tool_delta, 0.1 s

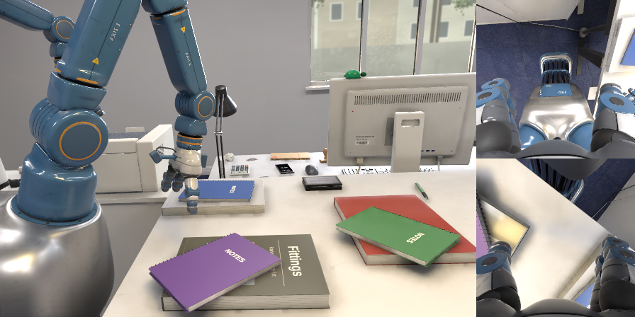R -152 312 798, -23 97 -8, -48 -5 87, 115, tips 0 -71 115, 15 70 117, -15 71 117. L -477 129 1023, 0 100 0, 100 0 -4, 115, tips 0 72 116, 15 -71 117, -15 -71 117. Camera 425, -1 28 96, 100 5 0

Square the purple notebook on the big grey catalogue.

R513469502492506527500t500500500i500500500m500500500 L500500500
